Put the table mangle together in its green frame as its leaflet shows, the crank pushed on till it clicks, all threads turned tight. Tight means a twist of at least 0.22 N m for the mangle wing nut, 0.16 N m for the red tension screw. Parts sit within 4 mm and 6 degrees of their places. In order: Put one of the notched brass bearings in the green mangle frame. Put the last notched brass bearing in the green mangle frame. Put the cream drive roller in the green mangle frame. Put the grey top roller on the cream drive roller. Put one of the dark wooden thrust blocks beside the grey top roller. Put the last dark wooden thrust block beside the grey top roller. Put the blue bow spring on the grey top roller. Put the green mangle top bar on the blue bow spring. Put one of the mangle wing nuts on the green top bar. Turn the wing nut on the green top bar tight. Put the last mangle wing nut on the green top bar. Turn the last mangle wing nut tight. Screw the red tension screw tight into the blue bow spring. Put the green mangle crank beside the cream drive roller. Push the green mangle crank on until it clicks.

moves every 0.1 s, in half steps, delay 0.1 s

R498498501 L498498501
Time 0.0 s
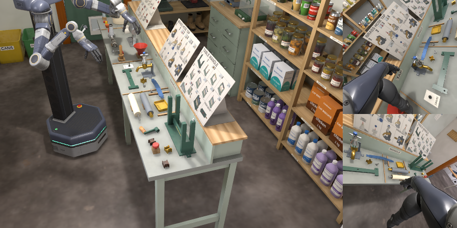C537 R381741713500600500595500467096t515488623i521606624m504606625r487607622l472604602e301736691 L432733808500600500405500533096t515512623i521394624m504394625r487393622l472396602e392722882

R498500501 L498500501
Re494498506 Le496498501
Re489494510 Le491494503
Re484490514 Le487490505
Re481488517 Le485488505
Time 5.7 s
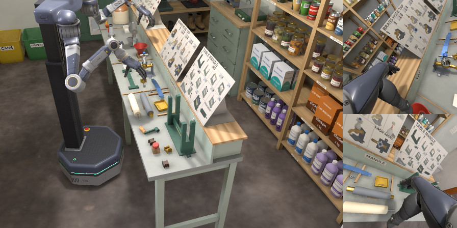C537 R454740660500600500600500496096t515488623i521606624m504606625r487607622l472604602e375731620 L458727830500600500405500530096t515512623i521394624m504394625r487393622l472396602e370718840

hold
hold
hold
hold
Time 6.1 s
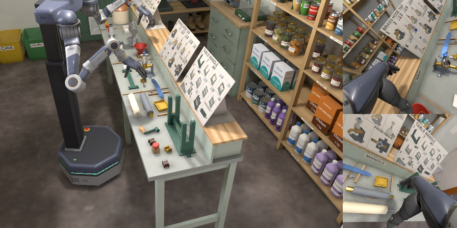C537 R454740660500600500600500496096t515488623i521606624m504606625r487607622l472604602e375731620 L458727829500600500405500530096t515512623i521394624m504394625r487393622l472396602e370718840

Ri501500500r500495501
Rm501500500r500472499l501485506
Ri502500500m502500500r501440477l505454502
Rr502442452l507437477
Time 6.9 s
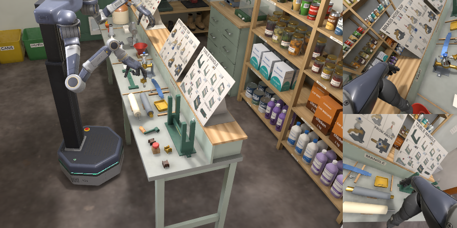C537 R454740660500600500600500496096t515488623i523606624m506606625r491540568l478538563e375731620 L458727829500600500405500530096t515512623i521394624m504394625r487393622l472396602e370718840

R499500509500496500500t500506501i501490501m500493500l501500498
R500504536503486503500t500512501i501485501m500488500
R502512567506476504500t500512501i500486500m500488500
R506520595506470504500t500513500i500489500m500488500
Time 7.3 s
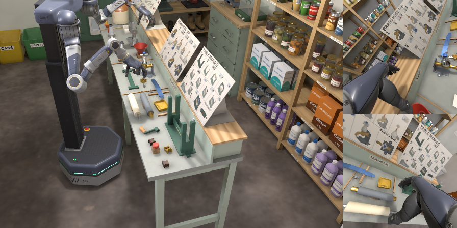C537 R455741665498600501600502503084t515496624i524593625m506597625r490540566l479539560e377731620 L458727829500600500405500530096t515512623i521394624m504394625r487393622l472396602e370718840

R506526614506466506500t500512500i500488500m500488500e556500521
R506534619508466506500t500513500i500487500m501488500e555500525
R505540617508466504500t500513500i500494500m501488500e550504533
R505546617510468503500t500504500i500495500m500495500e546508541
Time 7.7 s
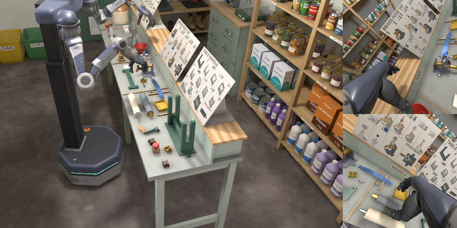C537 R456748690493600505596505529054t515511624i524578625m506583625r490540566l479539560e389731625 L458727830500600500405500530096t515512623i521394624m504394625r487393622l472396602e370718840

R504552615510470503500t500503500m500495500e543510544
R503558611510470503500t500498500i500499500m500499500e539510546
R503564607510470503500t500507499i500497499m500495499r500500499l500500499e534508548
R506570602511472502500t500501500i500499500m500498500e530508549
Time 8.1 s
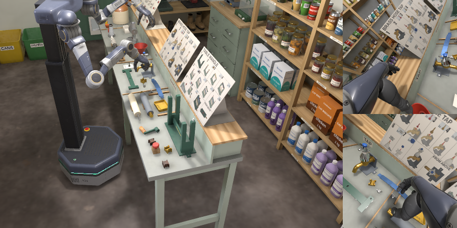C537 R458760716488599509586506551046t515515624i524576625m507577625r490540566l479539560e399733634 L458727830500600500405500530096t515512623i521394624m504394625r487393622l472396602e370718840

R505576598511472500500t500505500i500497500m500497500e528508550
R505584592511474500500t500500501i500501500m500501500e526506550
R505584581511476500500i500501500r500500501
R504578566510478499500t500499500m500501500
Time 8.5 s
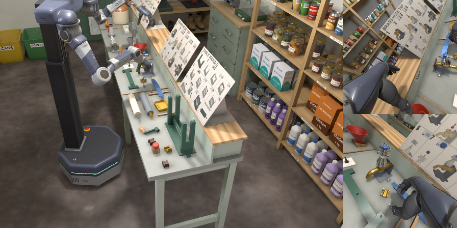C537 R459778738483598512573504568040t515519625i524574625m506575625r490540565l479539559e406734645 L458727830500600500405500530096t515512623i521394624m504394625r487393622l472396602e370718840

R503568552508482499500
R502550535506488500500
R502530518504494499500
R500512506504498499500
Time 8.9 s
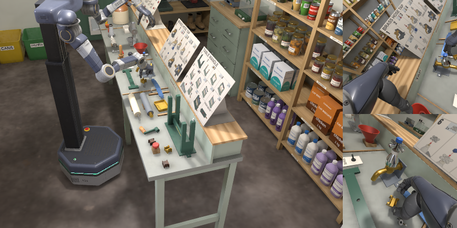C537 R459791749481597514564501577042t515518624i524575625m506575625r490540566l479539559e410734655 L458727830500600500405500530096t515512623i521394624m504394625r487393622l472396602e370718839

hold
hold
hold
R499500498
hold
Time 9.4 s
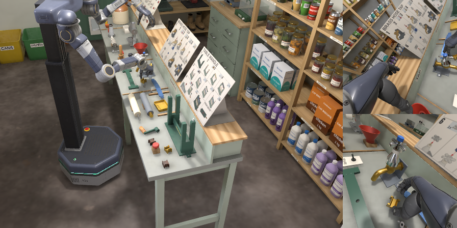C537 R460792749481597516564500577042t515518624i524575625m506575625r490540566l479539559e410734656 L458727830500600500405500530096t515512623i521394624m504394625r487393622l472396602e370718839

R496512495
R493528492499500498500
R494536494
R496536495
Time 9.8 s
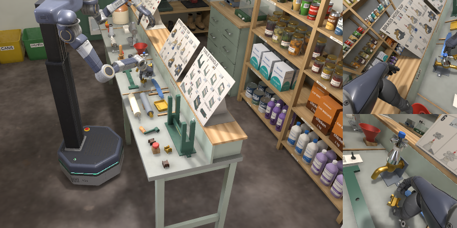C537 R459795749482597515564500577042t515518624i524575625m506575625r490540566l479539559e409735656 L458727830500600500405500530096t515512623i521394624m504394625r487393622l472396602e370718839

R497530497
R497522499
R499512498e508496504
hold
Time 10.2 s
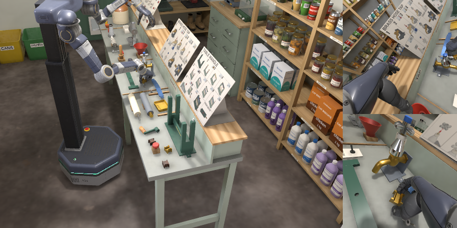C537 R459802748482597515564500577042t515518624i524575625m506575625r490540566l479539559e408737658 L458727830500600500405500530096t515512623i521394624m504394625r487393622l472396602e370718839

hold
Rt500503500i500498500m499499501
Rt500511500i500490500m500490501
Rt500512500i500489500m500489501
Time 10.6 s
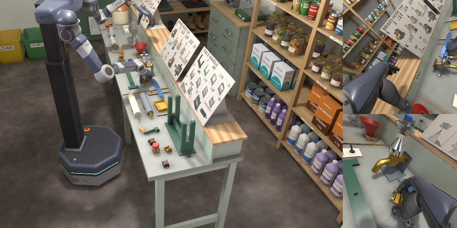C537 R459802749482597516564499577039t515520624i524574625m507574625r490540566l479539559e408736657 L458727830500600500405500530096t515512623i521394624m504394625r487393622l472396602e370718839

Rt500512500i500488500m500488500
Rt500501499i500501499m499501499
R494506496t501506497i499499498m499500498r500500498l500501499
Rt501512496i498497498m499497498r500500497l501500497
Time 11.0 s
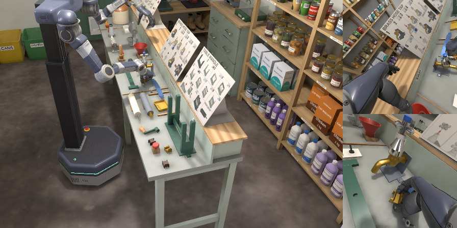C537 R459802749482597516564499577027t515526625i524567625m507568625r490540566l479539559e408736657 L458727830500600500405500530096t515512623i521394624m504394625r487393622l472396602e370718839

Ri499495499l501500497
Ri499493499m500494499r500500497l501500497
Rt501511498r500500497
Rt501511497m499493498r500500497l500500498
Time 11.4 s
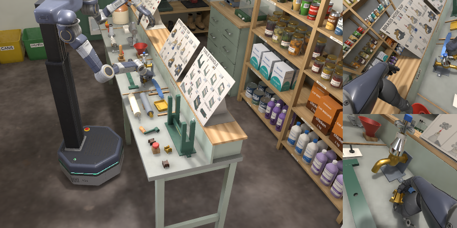C537 R459802748482597516564499577025t515528624i523568625m507568624r490540562l479539556e408736657 L458727830500600500405500530096t515512623i521394624m504394625r487393622l472396602e370718839

Rt501512497i499493498r500500497l500500498
Rm499494499r500500497l500500498
R497500497
R496482495r499501498l500501498
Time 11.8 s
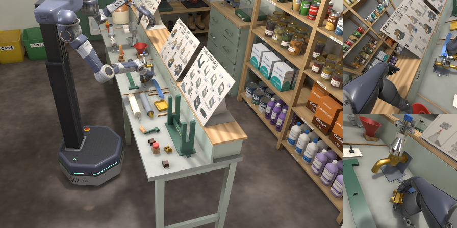C537 R459802749482597516564499577024t515528624i523567625m506568624r491540559l479539553e408736657 L458727830500600500405500530096t515512623i521394624m504394625r487393622l472396602e370718839

R497458492498502501500
R509434476498514501500t501508498i500495499m500496499r500501498
R518420454496528499500r500501499l500501499
R524414435493536498500t501510498i500494499
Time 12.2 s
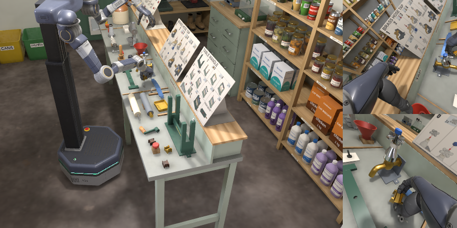C537 R461792745483597515569501572025t515528624i523567625m506568625r490541557l479540552e408736654 L458727830500600500405500530096t515512623i521394624m504394625r487393622l472396602e370718839

R528414422491542499500t501512497i499493499m500494498r500501499e489494463
R532414417491544499500r500501499l500501500e496490465
R536416415493544498500t501514497i499492498m500493498r500502499e500488470
R535418413493544498500
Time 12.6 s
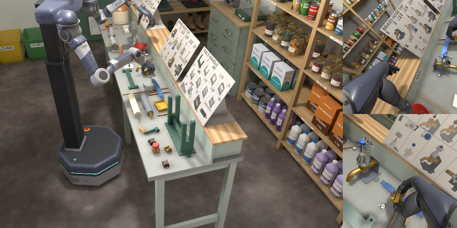C537 R468774728489598514588503547025t515528624i523567625m506567625r490542556l478542551e404735646 L458727830500600500405500530096t515512623i521394624m504394625r487393622l472396602e370718839

R535420412493542498500
R536422409496542499500
R537424406497544499500
R539428406497544497500e517472477
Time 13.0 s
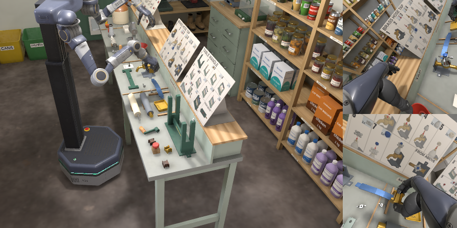C537 R476757709495599514599503515024t515527624i524566625m507567625r490543556l478542551e404733641 L458727830500600500405500530096t515512623i521394624m504394625r487393622l472396602e370718840

R540432403497544497500e521466476
R540438401497544497500e520468478
R539442399497544499500e517470481
R540448397499546498500e517470483
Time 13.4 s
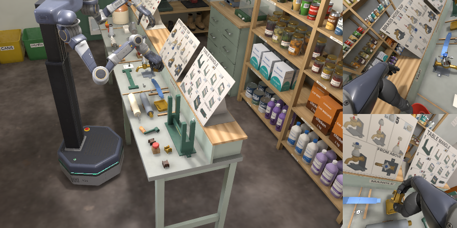C537 R486743687502599512598501481024t515527624i524566625m507567625r490543556l478542551e408727635 L458727830500600500405500530096t515512623i521394624m504394625r487393622l472396602e370718840

R542454396501546496500e516472484
R543464392501548496500e514474487
R544472389501552496500e513474489
R544488389502554495500e513478493
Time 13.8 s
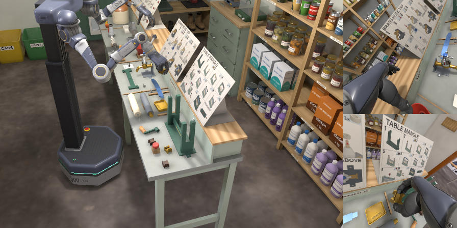C537 R496734664508599511585499447024t515527625i524566625m507567625r490543556l478542551e411721632 L458727829500600500405500530096t515512623i521394624m504394625r487393622l472396602e370718840

R544502389504554494500e511484496
R543520392506554494500e511490502
R541536399506554494500e513492508
R534546416504546494500e512494511
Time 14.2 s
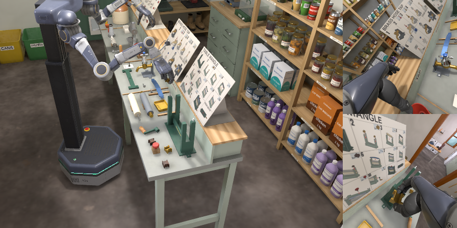C537 R506736640516598510556499417024t515527625i524566625m507567625r490543556l478542551e413717631 L458727829500600500405500530096t515512623i521394624m504394625r487393622l472396602e370718840

R526548436504538494500e511496513
R516540454502528495500
R509528471501518497500
R504514486501510497500
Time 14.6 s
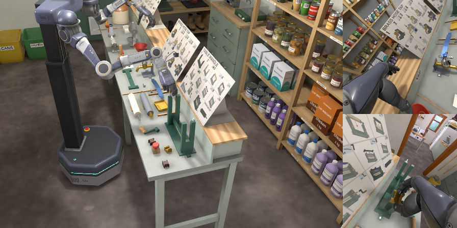C537 R512746626522597509533501406024t515527625i524566625m507567625r490543556l478542551e416716633 L458727829500600500405500530096t515512623i521394624m504394625r487393622l472396602e370718839

hold
hold
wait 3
R496498499
hold
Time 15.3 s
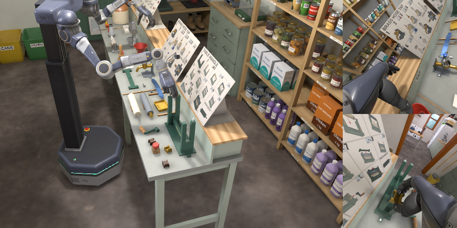C537 R512747625523597508530501405024t515527625i524566625m507567625r490543556l478542551e416716634 L458727829500600500405500530096t515512623i521394624m504394625r487393622l472396602e370718839

hold
R497496499
hold
R498498501
R498500505497504499500
R498502507496506499500
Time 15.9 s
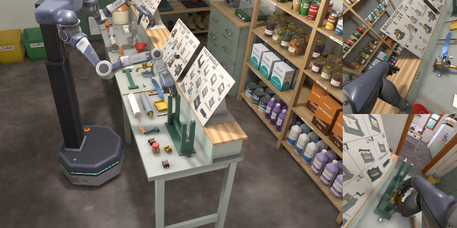C537 R512747626523597508530501405024t515527625i524566625m507567625r490543556l478542551e416716634 L458727829500600500405500530096t515512623i521394624m504394625r487393622l472396602e370718839

R498506507
R499508503500502500500
R497510499
R497508499
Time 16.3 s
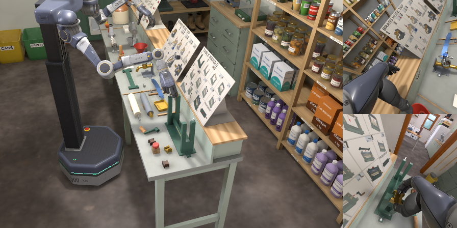C537 R512749627523597506527499404024t515527625i524566625m507567625r490543556l478542551e417716635 L458727829500600500405500530096t515512623i521394624m504394625r487393622l472396602e370718839

R496508499
R496508499
hold
hold
